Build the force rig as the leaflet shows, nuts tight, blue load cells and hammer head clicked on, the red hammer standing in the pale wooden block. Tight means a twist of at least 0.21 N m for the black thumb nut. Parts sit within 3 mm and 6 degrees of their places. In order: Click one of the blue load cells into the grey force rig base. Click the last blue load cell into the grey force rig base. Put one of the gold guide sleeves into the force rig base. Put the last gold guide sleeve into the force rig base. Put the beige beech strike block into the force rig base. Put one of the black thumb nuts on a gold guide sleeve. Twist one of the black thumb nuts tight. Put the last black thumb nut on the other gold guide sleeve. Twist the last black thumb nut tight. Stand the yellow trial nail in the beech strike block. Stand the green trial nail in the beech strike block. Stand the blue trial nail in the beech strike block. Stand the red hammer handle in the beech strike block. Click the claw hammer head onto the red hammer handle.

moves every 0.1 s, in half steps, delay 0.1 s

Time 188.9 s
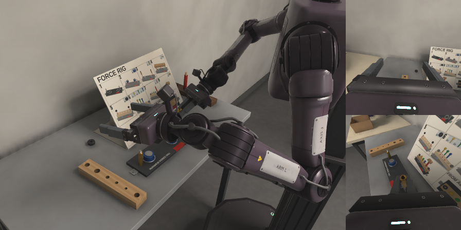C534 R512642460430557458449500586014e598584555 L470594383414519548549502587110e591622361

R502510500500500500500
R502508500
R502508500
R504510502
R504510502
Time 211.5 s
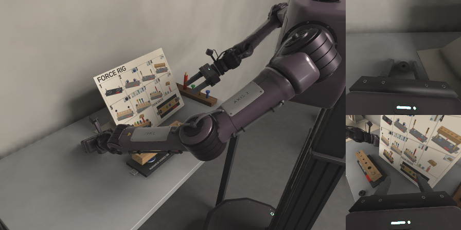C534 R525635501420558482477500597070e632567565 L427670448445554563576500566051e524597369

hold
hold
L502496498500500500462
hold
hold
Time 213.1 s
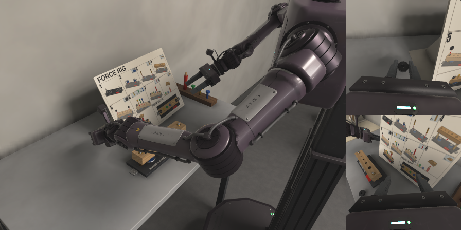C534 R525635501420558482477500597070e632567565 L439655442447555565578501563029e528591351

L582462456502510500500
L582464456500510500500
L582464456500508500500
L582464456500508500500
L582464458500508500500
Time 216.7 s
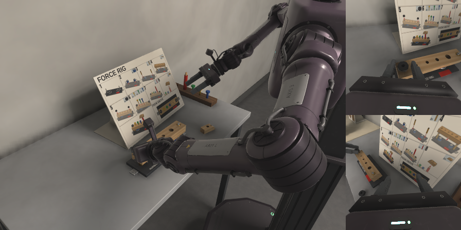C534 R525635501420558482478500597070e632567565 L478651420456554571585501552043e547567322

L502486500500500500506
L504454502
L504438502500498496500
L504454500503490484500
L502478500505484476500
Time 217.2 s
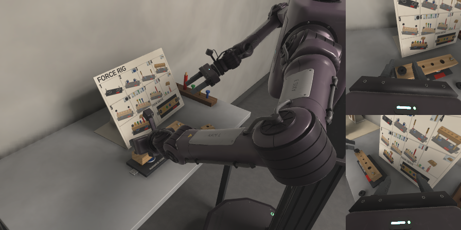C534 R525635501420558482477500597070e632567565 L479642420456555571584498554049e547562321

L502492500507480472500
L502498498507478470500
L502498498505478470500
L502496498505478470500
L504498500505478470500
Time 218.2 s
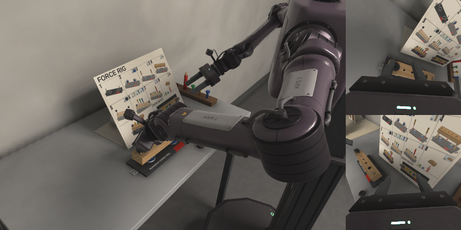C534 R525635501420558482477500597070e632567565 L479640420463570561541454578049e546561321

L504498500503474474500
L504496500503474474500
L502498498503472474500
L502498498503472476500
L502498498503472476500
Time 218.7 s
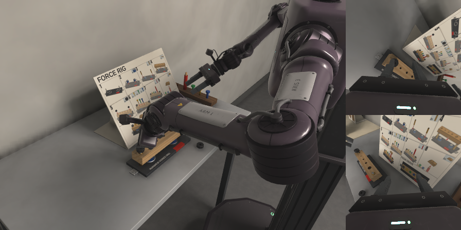C534 R525635501420558482478500597070e632567565 L479640419466577554507444583049e544563323

L504498498503472476500
L504498498503472476500
L502498498501472476500
L502498498501470476500
L502498498501470478500
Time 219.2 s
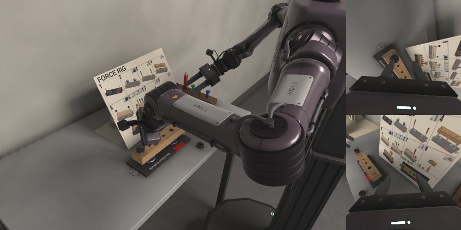C534 R525635501420558482478500597070e632567565 L479640419471583548472445578049e542567325

L504498498501470480500
L504498498501470480500
L504498498501470480500
L502498498499468480500
L502498500499468480500
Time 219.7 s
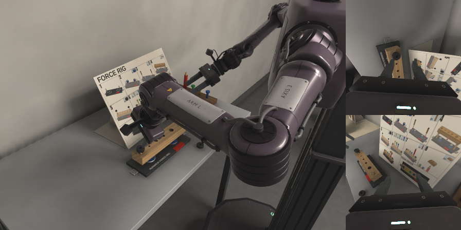C534 R525635501420558482477500597070e632567565 L480640418475588541440453565049e539570328

L502498500499468480500
L504498498499468482500
L504496498499468482500
L502496498499468482500
L502498498499466484500
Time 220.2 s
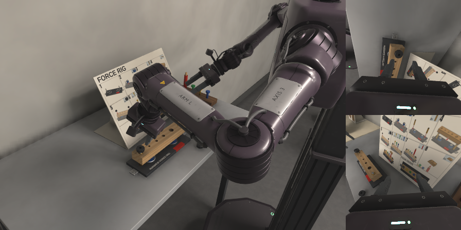C534 R525635501420558482478500597070e632567565 L480639418480592533416466542049e535575333

L504500498497466484500e479500519
L502498498497466484500e475488519
L502496500497466484500e475486517
L504498500497466486500e475484519
L502498498497466486500e475480519
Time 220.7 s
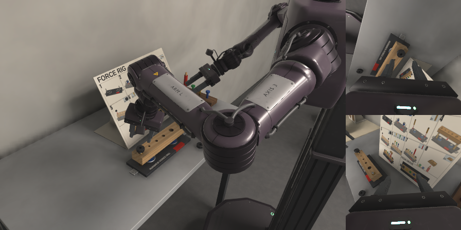C534 R525635501420558482477500597070e632567565 L480639418485596525403481513049e529574337

L502498498497466486500e475480521
L504498500495466488500e477482519
L504500500495466488500e477480521
L502500500495464488500e477478521
L502500498494464490500e479480521
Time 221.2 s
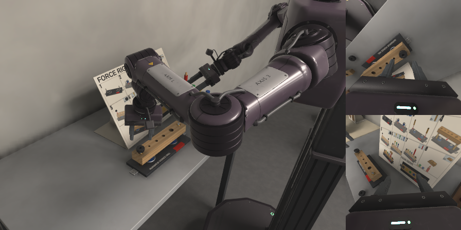C534 R525635501420558482478500597070e632567565 L480639418490598517402493480049e523568342

L502500498494464490500e479478523
L502500498494466490500e479474523
L502500500494466492500e479474525
L502500500492464492500e481478525
L502500500492464492500e481476527
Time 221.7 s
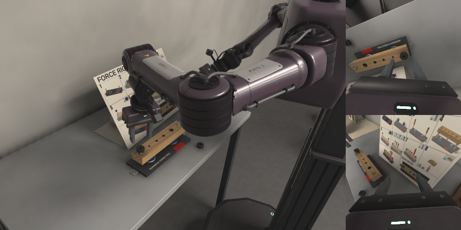C534 R525635501420558482478500597070e632567565 L480640418495599509414500449049e518561347

L504500500492464492500e481476529
L502500498492464494500e483474527
L502508498492468496500e483476529
L502528500494478496500e489486524
L502536500498488498500e487496523
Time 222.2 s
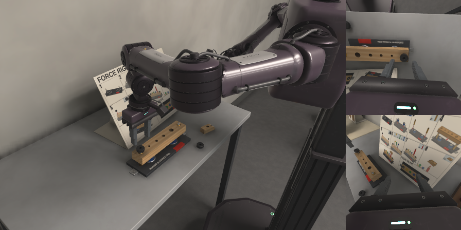C534 R525635501420558482478500597070e632567565 L480641418499600501433501426049e514554354

L502522500e491494514
hold
L502500498
L502498498
hold
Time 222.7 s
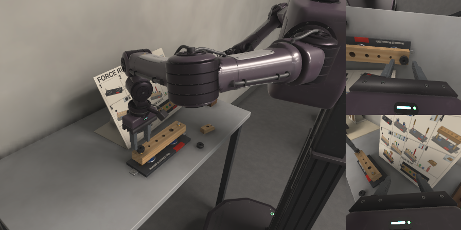C534 R525635501420558482478500597070e632567565 L480646418500600500437500422049e512553356

hold
L502514498
L500528498
L500532498
L502524500
L504514498
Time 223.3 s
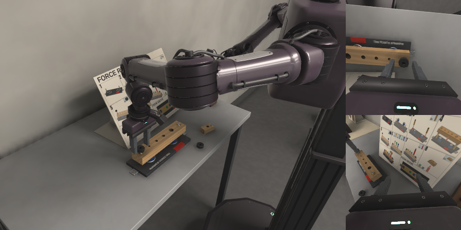C534 R525635501420558482478500597070e632567565 L480651418500600500437500422049e512555357

hold
hold
L502498498498500500460
L500498498498500500460
L500498500500500500460
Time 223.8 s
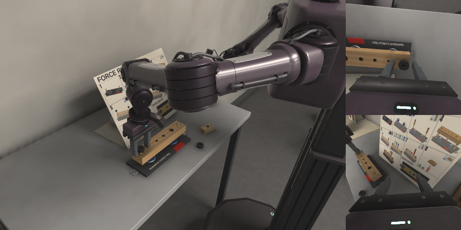C534 R525635501420558482477500597070e632567565 L480653418500600500437500422049e512556357

hold
L502498500500500500460
L504498500500500500468
L504498500
hold
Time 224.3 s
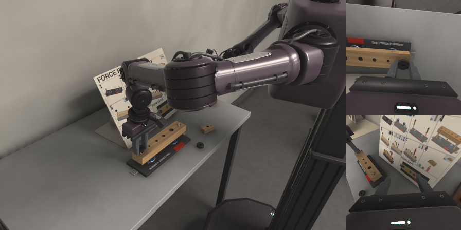C534 R525635501420558482477500597070e632567565 L480653418500600500437500422028e512556357

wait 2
L504498500500546500500
L504498500502590500500e496484508
L504498500502606500500
L504498500500608500500
L504500500500608500500
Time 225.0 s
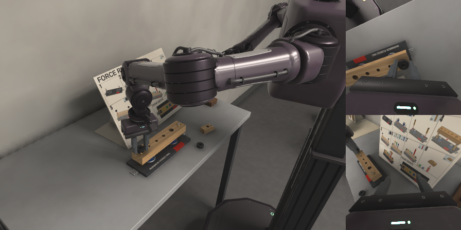C534 R525635501420558482477500597070e632567565 L480653418500600500406500465028e512553358

L504500500500606500500e495484512
L504500500500606500500
L504500500500608500500
L504500500500608500500e495480514
L504500500500606500500
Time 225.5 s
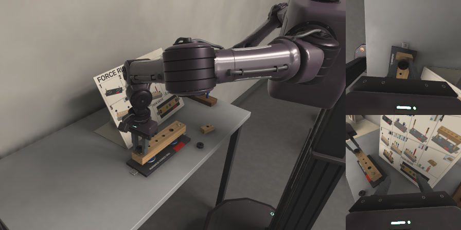C534 R525635501420558482478500597070e632567565 L480653418500600500420500561028e511550359

L504500500500606500500
L504500500500608498500
L504500500500608498500
L504500500500608500500e498494508
L504500500502606500500e500504500
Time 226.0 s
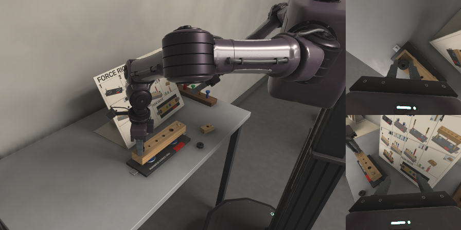C534 R525635501420558482477500597070e632567565 L480653418500600500499500600028e510545362

L504500500500606500500
L504500500500606500500e498504504
L504500500500606498500
L504500500500606498500e498506502
L504500500502606500500
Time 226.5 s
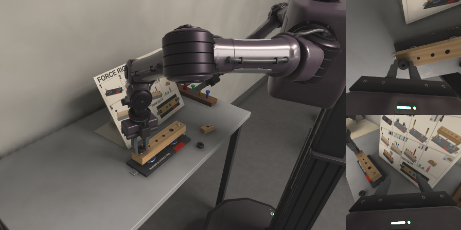C534 R525635501420558482477500597070e632567565 L480653418500600500589500545028e510544362

L504500500502606500500e500500502
L504500500500606498500e498508504
L504500500500608498500
L504500500500600500500
L504500500500562500500
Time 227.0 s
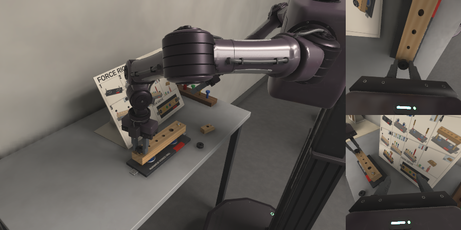C534 R525635501420558482478500597070e632567565 L480653418500600500586500448028e510545362

hold
hold
hold
L504500500500500500512
hold
hold
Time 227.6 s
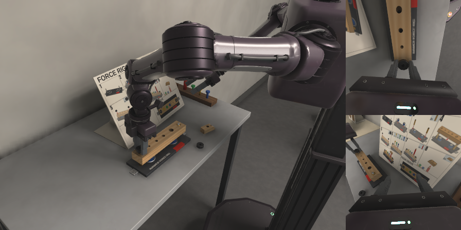C534 R525635501420558482477500597070e632567565 L480653418500600500568500427028e510543363

hold
hold
hold
L500498498500474500500
L502498498500432500500
L502498498500404500500
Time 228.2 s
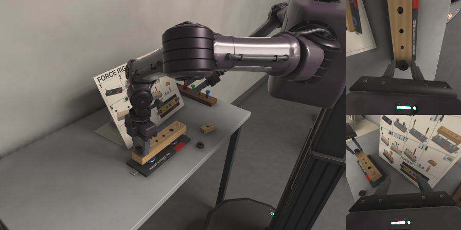C534 R525635501420558482478500597070e632567565 L480653418500600500573500432040e510544362

L500498498500396500500
L502500498500394500500e500516498
L502500498500394500500
L502498500500394500500
L502498500500394500500
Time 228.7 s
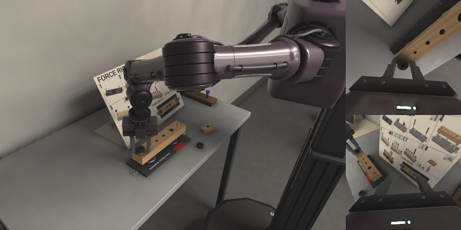C534 R525635501420558482478500597070e632567565 L480653418500600500599500512040e511549360

L502498498500394500500
L502498498500394502500e498514498
L502500498498394500500
L502498502500394500500
L502500500500394500500
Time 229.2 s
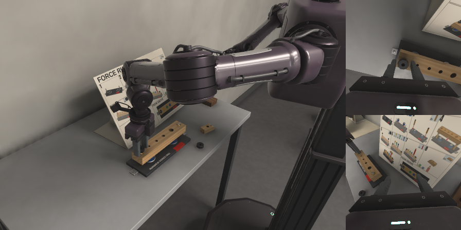C534 R525635501420558482478500597070e632567565 L480653418500600500534500594040e512553358

L502498498500394500500
L502498498500394500500e500512502
L502500498500394500500
L502500500498394500500
L502500500498394500500
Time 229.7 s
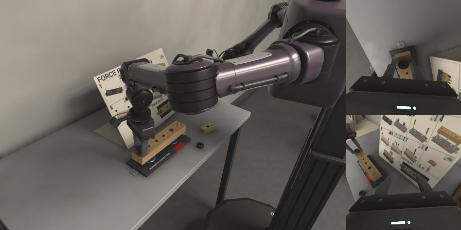C534 R525635501420558482477500597070e632567565 L480653418500600501438500579040e512558357

L500498500500394500500e500510502
L502498498500394500500
L502498498500394500500
L502498498500394500500e498498504
L502498498500394500500
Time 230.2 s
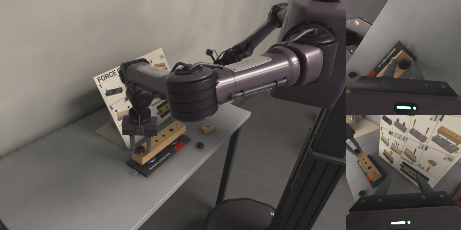C534 R525635501420558482478500597070e632567565 L480653418500600500401500490040e513561356

L502498502500394500500e498502506
L502500500500394500500e496494508
L502498500500394500500
L502498498500394500500
L502500498500394500500e500512504
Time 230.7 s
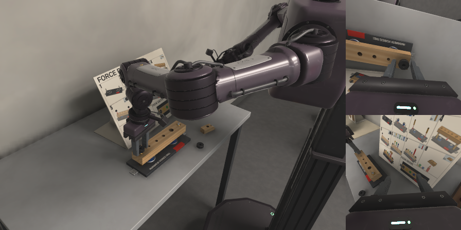C534 R525635501420558482478500597070e632567565 L480653418500600500447500415040e513560356

L502498498500418500500
L502498500500460500500
L502500500
hold
L502498498500502500460
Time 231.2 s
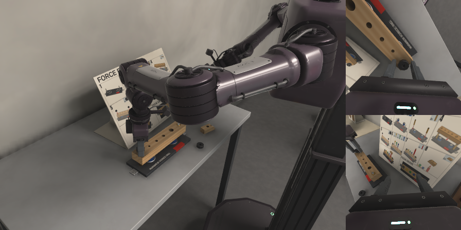C534 R525635501420558482477500597070e632567565 L480653418500600500513500401040e513562356

hold
L502498498500500500500
hold
hold
hold
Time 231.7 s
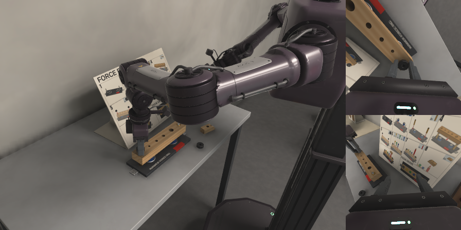C534 R525635501420558482477500597070e632567565 L480653418500600500512500401028e513562356

L502498500500524500500
L502498500500568500500
L502498500500598500500
L502498500500608500500e494486510
L502498502502608500500
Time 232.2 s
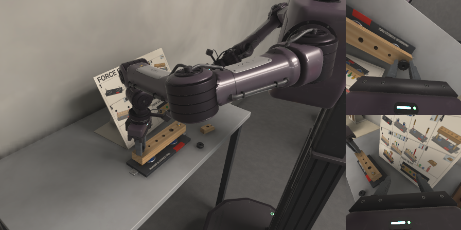C534 R525635501420558482477500597070e632567565 L480653417500600500469500405028e513561356

L502498502502608500500
L502498502500608500500e496486508
L504498502500608500500
L504498502502608500500e496482506
L504498502502608500500
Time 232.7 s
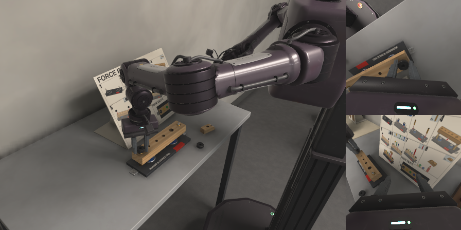C534 R525635501420558482477500597070e632567565 L480653417500600499405500468028e512557357

L504498502500610500500
L506498502500610500500
L506498502500608498500e493482514
L506498502500608498500
L506498502500608500500
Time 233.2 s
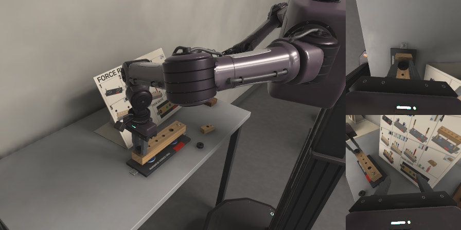C534 R525635501420558482478500597070e632567565 L480653417500600500424500564028e511553358

L506498502500610500500
L508498502500610498500e495482512
L508498500500608498500e495478514
L508498500500608498500e495480516
L508500500500608498500e495480516
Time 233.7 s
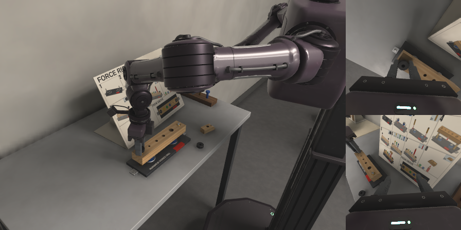C534 R525635501420558482478500597070e632567565 L479653418500600500526500597028e511548360

L506498500500608498500e495484516
L506498498500610498500e498500506
L506498498500608500500
L506498498500608500500e498502506
L506498498500608498500
